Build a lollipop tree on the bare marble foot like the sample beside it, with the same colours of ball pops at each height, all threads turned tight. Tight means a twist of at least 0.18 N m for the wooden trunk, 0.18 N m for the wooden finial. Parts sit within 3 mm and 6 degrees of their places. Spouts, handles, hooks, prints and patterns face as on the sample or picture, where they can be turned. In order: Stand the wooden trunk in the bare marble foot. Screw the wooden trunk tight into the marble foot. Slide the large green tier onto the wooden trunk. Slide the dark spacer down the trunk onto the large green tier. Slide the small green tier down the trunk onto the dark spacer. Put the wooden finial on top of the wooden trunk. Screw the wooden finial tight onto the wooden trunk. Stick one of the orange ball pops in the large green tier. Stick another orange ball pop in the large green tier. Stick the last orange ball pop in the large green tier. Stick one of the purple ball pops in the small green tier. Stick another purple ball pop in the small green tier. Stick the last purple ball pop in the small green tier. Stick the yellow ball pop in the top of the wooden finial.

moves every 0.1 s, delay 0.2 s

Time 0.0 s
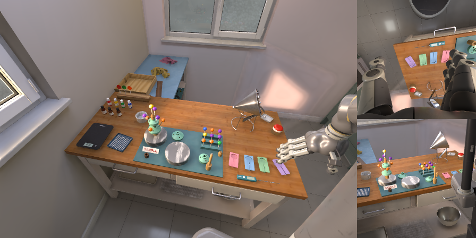C545 R628642333500600500408500539152t500408676i530590678m500590678r470590678e565530271

hold
B501500503
B502500511
B504500523
R499500501 B507500535
B509500545
B510501553
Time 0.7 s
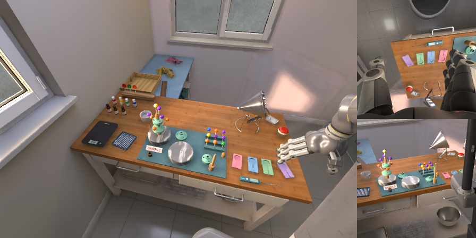C545 R628642334500600500408500539152t500408676i530590678m500590678r470590678e565530270

B512501561
R499499500 B513501566
R499500501 B514501571
B515501575
B515501576
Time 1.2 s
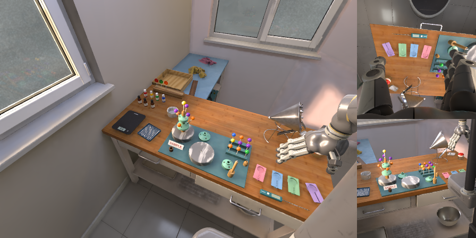C545 R628642334500600500408500539152t500408676i530590678m500590678r470590678e566530269

B515501576
B514501573
B514501570
B513501564
B511501558
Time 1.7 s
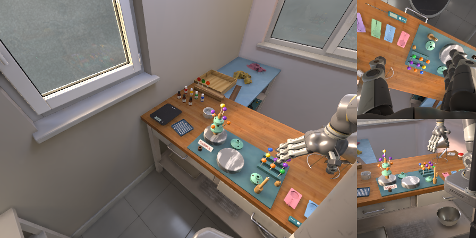C545 R628642334500600500408500539152t500408676i530590678m500590678r470590678e566530270

B510501550
B508501540
B506500529
R501500499 B503500519
hold
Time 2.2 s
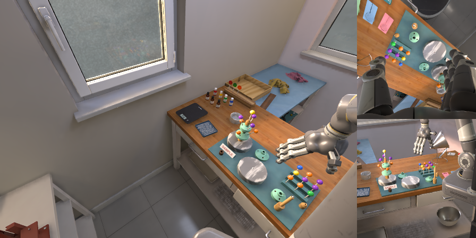C545 R628642334500600500408500539152t500408676i530590678m500590678r470590678e565530270

R501500499
R501500499
hold
hold
hold
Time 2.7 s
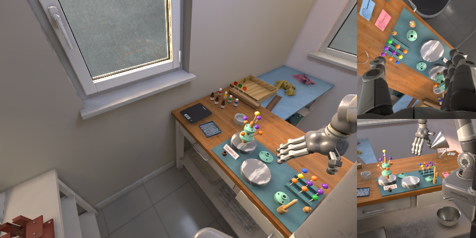C545 R628642333500600500408500539152t500408676i530590678m500590678r470590678e565530271

Ri500505498r500505498
Ri500516492r500516492
Ri500522488r500522488
Ri500523486r500523486
Ri500516489r500516489
Ri500513490r500513490
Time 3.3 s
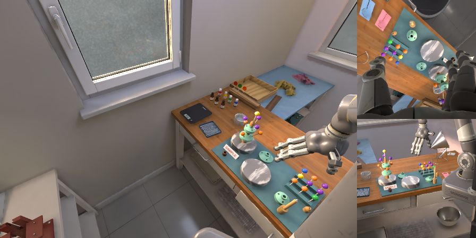C545 R628642333500600500408500539152t500408676i530607670m500590678r470607670e565530271

Ri500509493r500509493
hold
Rt500504500m500497500
R500503496500502500500t500512500i500501499m500489500
R499507491500504500500m500488500
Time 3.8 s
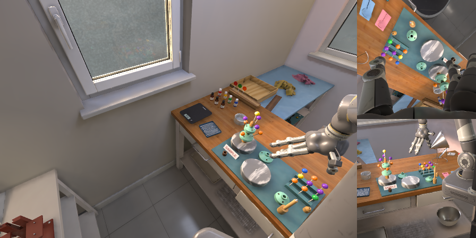C545 R628642333500600500408500539152t500407676i530624657m500590678r470624657e565530271

R497513482501508501500t500510499m500489499
R496518474502513501500t500508499m500490499
R495523466501518501500t500507500m500489500
R495527462501520502500t500507500m500488500
R496526466501519502500t500507500m500488500
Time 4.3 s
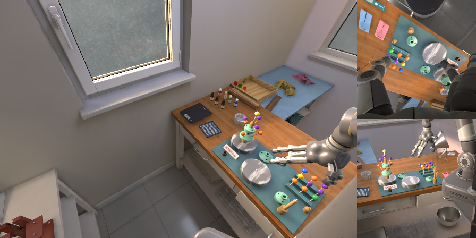C545 R627649324499600502416498554127t500422676i530625657m500573678r470624657e564529268

R497523473501516501500t500507500m500488500
R498520481501512501500t500508500m500488500
R499517487500508501500t500508500m500488500
R500514493t500509500m500488500
R500510498t500509500m500488500
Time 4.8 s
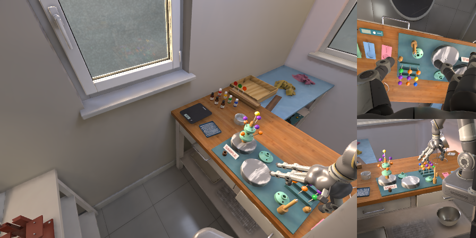C545 R625662309497600504436495577100t500432676i530625657m500555678r470624657e565528265

R500505500500500500500t500510500m500488500
Rt500510500m500488500
Rt500510500m500488500
Rt500509500m500495500
Rt500511500m500495500
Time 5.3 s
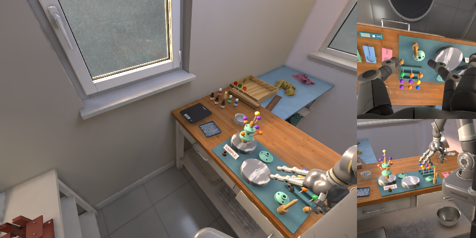C545 R625666308497600504438495578070t500444676i530625657m500538678r470624657e567529267

Rt500512500m500497500
Rt500512500
Rt500512499m500498500
Rt500503499i500499501m500494499
Rt500511497i500495505m500481495r500496504
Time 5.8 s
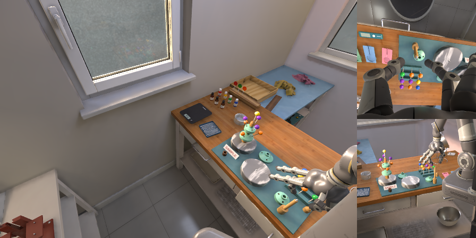C545 R625666308497600504437495578048t500459676i530625657m500531678r470624657e567529267

Rt500506500i500500501m500497500r500500499
R499504501t500511500i500501499m500498501r500501499
R499510501t500509501m500502502
R499519501t500502500i500499500m500494499r500499501
R499527501t500501500i500502498m500499500r500501500
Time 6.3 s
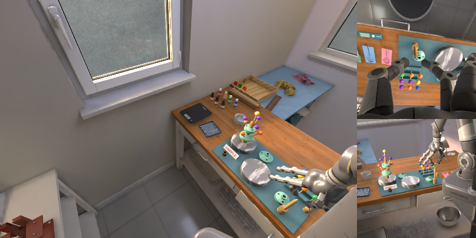C545 R625667308497600504437495578029t500470675i530623659m500523677r470624657e567529267

R500534501t500501500m500499500r500500501
R500538500t500506499i500503498m500494499r500497503
R500537500t500501501i500504496m500501501r500499500
R500534500t500503499i500502498m500495499r500499501
R500528500t500501500i500503497m500504501r500501499
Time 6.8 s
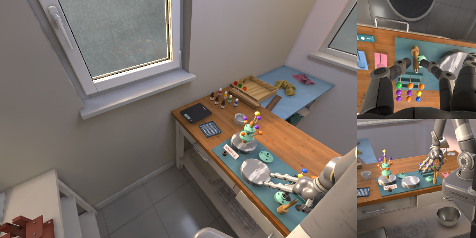C545 R624685308496600503437495578019t500475675i530622660m500518677r470623658e575534277

R500522499t500503500m500499501
R500515500t500503501m500497501
R500509500t500503501m500496501r500503497
R500503500t500504500m500495500
Rt500505500m500495500
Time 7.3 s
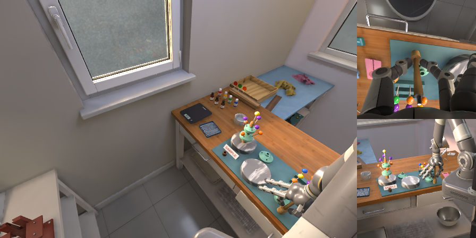C545 R624697309497600504437495578016t500478676i530625657m500517678r470622659e584541284

R500500500t500505500m500494500
Rt500501499m500496498
Rt500505497i500496504m500490495r500501499
Rt500509496i500493506m500484492r500497503
Rt500511495i500493506m500483492r500493505
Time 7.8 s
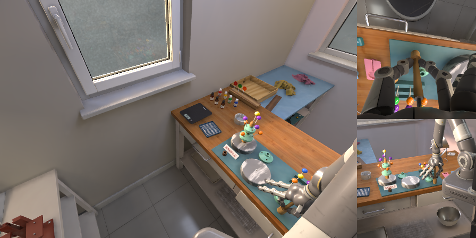C545 R625698309497600504437495578010t500480676i530625657m500514679r470621660e585542284

Rt500511496i500492506m500484493r500492506
Ri500492506r500492506
Ri500492506r500492505
Ri500492505r500492505
R500497500i500492505
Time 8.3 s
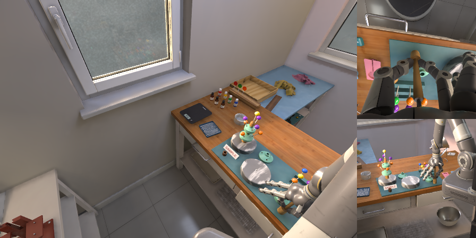C545 R625698309497600504437495578008t500481675i530614666m500512678r470612667e585542284

R500493500i500492505r500493504
R500488500i500492505r500493504e489493497
R499484500i500493504
R499485500
R500490499
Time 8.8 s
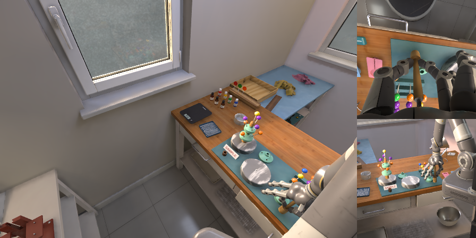C545 R624694309497600504438495578008t500481675i530602673m500512678r470601674e583540283

R501495500
Ri500498501r500498500
R500500500
hold
R500500500r500497501
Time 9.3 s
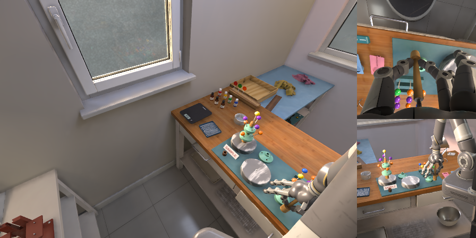C545 R624690308497600504437495578008t500481675i530598675m500512678r470598675e579538281

R498498504500497500500
R496494509500493500500
R492489518500487499500
R489486528500481499500
R486485538500476500500
R484485545500471500500
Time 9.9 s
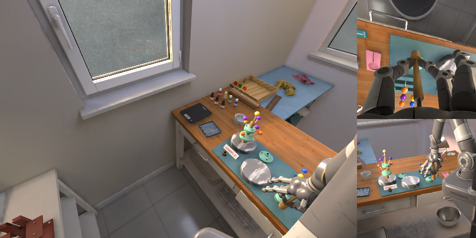C545 R623688313497600504429495570008t500481675i530598676m500512678r470595676e577537281

R484486549500469500500
R484488550500470500500
R485492547500471500500
R488494543500473501500e499509518
R490497536500477501500e501510516
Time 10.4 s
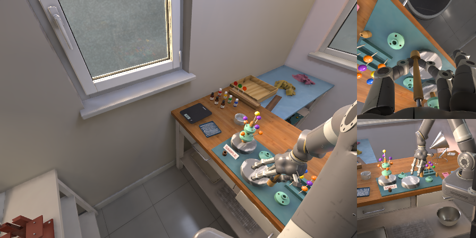C545 R614680337496600501403496524008t500481675i530598676m500512678r470595676e574538286

R492499528501481500500e503508512
R495504519501487500500
R497509511501492501500
R498510505
R500508501
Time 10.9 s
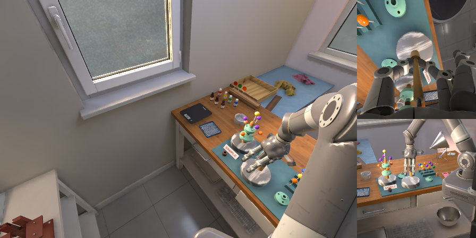C545 R609679355495600499402495483008t500481675i530598676m500512678r470595676e574543294

R500505499
hold
hold
hold
hold
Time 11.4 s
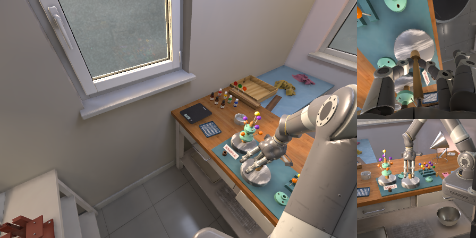C545 R609683357494600499402494480008t500481675i530598676m500512678r470595676e576545296

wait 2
R500503500
R500507500500499499500
R501508500
R500508500
R500507500
R500505500
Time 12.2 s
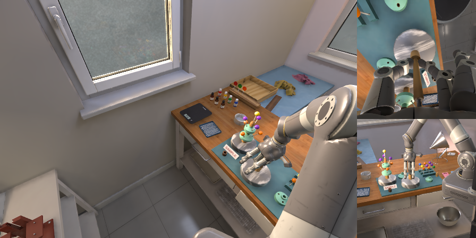C545 R609686356495600499402495479008t500481675i530598676m500512678r470595676e576546297

hold
R500501500
hold
hold
R500501500500523500500
R501501500500546500500t500509497i500499500m500485494
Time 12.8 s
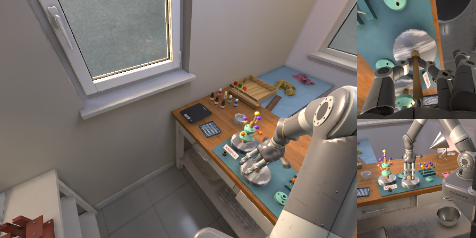C545 R609688357495600499402495479008t500482675i530598676m500512677r470595676e577547298

R500501500500553500500m500486494
R500501499500554500500i500499500e480501508
R501501499500554500500i500498501
R500501499500553500500
R500502499500553500500
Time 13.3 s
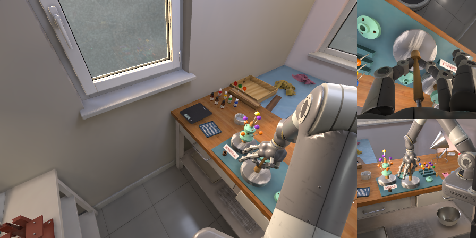C545 R609687357496600503420495560008t500482675i530596676m500513678r470595676e570547301

R500502499500554500500
R500501499500554500500e474505513
R500502499500554500500
R500502499500554500500
R500501498500553500500
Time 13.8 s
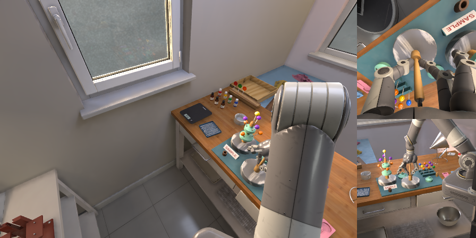C545 R609688357501600505510495599008t500482675i530595677m500513678r470595676e559548305

R500501499500553500500
R499502499500554501500e471518516
R499502498500554501500
R499501499499553500500
R499502499499553500500
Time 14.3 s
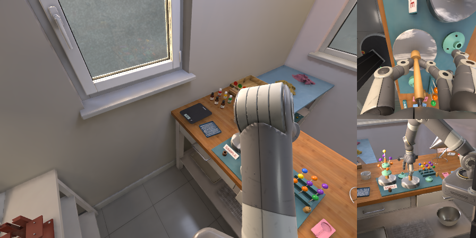C545 R609687357504600503591495542008t500482675i530595677m500513678r470595676e544554313

R499502499500554500500
R499502499500554500500e476528516
R499502499500554500500
R499502499500553500500
R499502499500553501500
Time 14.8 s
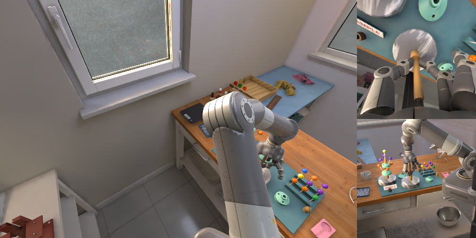C545 R609687357505600498583495444008t500482675i530595677m500513678r470595676e530566321

R499502499500554501500
R499502499500554500500e488531512
R499502499500553500500
R499502500500550500500
R499501500500531501500
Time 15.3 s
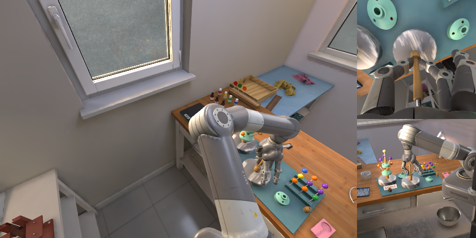C545 R609687357500600495495495400008t500482675i530595677m500513677r470595676e523581328

R499501500500511501500
hold
hold
Rt500506498m500489496
R499501500500495500500t500502499m500496499
R499501500500478500500t500499500m500501500
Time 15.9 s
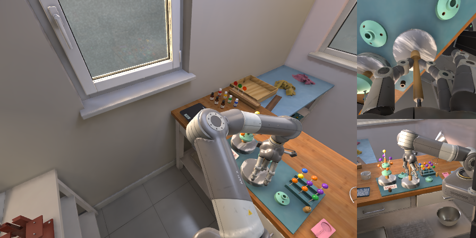C545 R609687357498600496458495409008t500482675i530595677m500513677r470595676e521588330

R499500500500459500500t500498500m500502500
R499500500500450500500t500497500m500503500e506477492
R500499499499449500500t500497500m500503500
R500499500499449500500t500497500
R500500500500450500500t500499500i500506497m500503500r500505498
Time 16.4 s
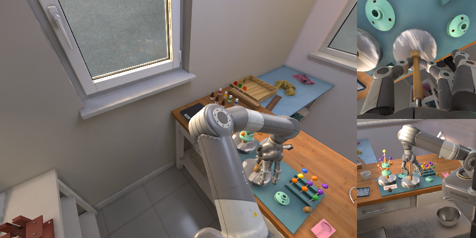C545 R609688357500600495510495401013t500480675i530595677m500516678r470595676e523581327

R500500499501450500500i500517491m500503500r500517491
R500499500500450500500i500521487r500520489e514475487
R500499500500450500500i500520486m500502500r500519488
R499500500500450500500i500513490r500515489
R500499499500450500500i500510492r500510492
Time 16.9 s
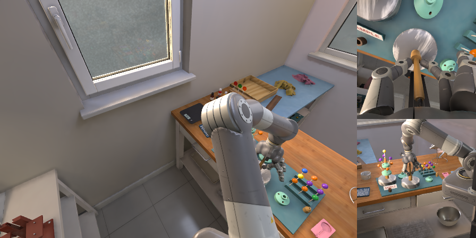C545 R609688357505600498588495453019t500477676i530608670m500520678r470608669e531566321

R500499499500449500500i500506495e522481487
R500500500500450500500t500499500i500504497r500503497
R500500500500450500500r500502498
R501499500500450500500
R501499499500450500500
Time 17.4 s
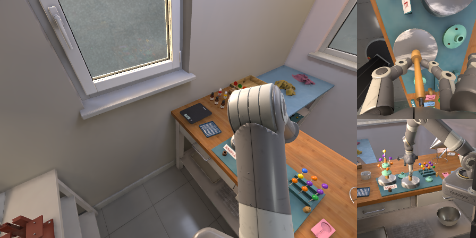C545 R609688357505600502588495547020t500477676i530624658m500521678r470623658e543555313

R500500500500450500500
R500500500500450500500e523494490
R501500500500450500500
R500500500499450500500
R500499500500449500500
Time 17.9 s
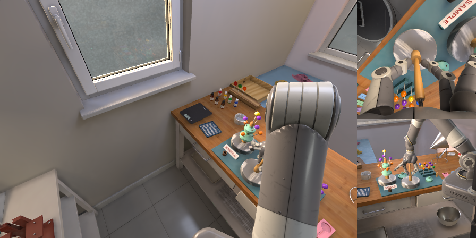C545 R609688357501600505510495599021t500477676i530625657m500521678r470624657e557548306

R500500500500449501500t500504500m500496500
R501500499499450501500m500495500e518500495
R500500500500454500500t500504500
R500500501500472500500t500504500m500495500
R500500500500491500500t500504500m500495500
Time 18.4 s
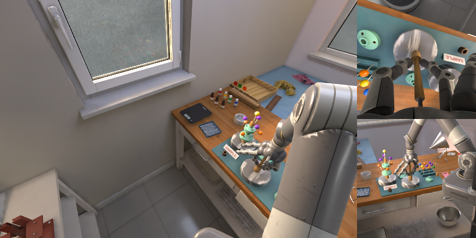C545 R609688357496600503422495563016t500479676i530625657m500518678r470624657e569547301

Rt500504500m500495500
R500500500500504500500t500502499m500496498r500500501
R500501499500523500500t500505498i500497503m500491496r500495505
R500501499500542500500t500508496i500492506m500486493r500493506
R500500500500549500500i500491507r500491508
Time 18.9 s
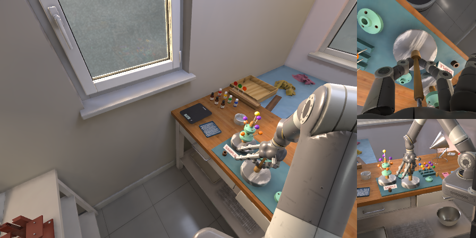C545 R609687357496600502410495543010t500481676i530625657m500515679r470625657e571547300

R500500500500551500500t500509497i500492506m500485494r500490507e478502509
R500500500500551500500i500492506r500493505
R500500499500550500500i500492505r500494504
R500500499500550500500i500492505r500492505
R500500499500551500500i500492505e474508512
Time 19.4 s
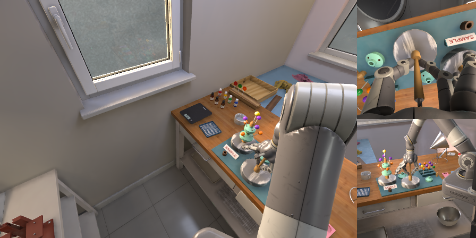C545 R609688357499600505478495597008t500482675i530614665m500514678r470612667e561548304

R500500499500551500500i500492505r500494504
R500500499500550500500i500492505r500495503
R500500499500550500500i500493504
R500500499499551500500r500499500e471517515
R500500499499551500500i500497501r500499500
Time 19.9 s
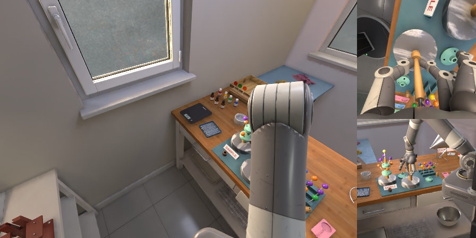C545 R609688357503600504569495572008t500483675i530602673m500514678r470603673e548552310

R500500499500550500500
R500500498500550500500i500498500r500497501
R500500498500550500500i500498501r500496502e476525515
R500500498499550500500
R499500498499551500500r500496502
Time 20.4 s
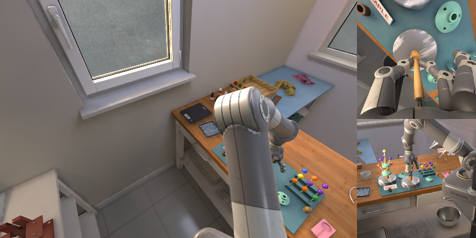C545 R609688357505600500598495483008t500483676i530596676m500514678r470600674e534562318

R499501498500551500500
R499501498500551500500
R499500499500550500500
R499501499500550501500
R499501499500551501500e492528510
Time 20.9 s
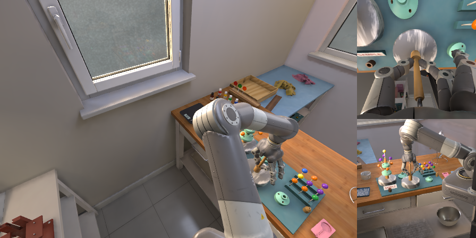C545 R609688357503600496541495409008t500482676i530595676m500514678r470595676e525576325

R499500499500547500500
R499500499500528500500
R499500499500510501500
hold
hold
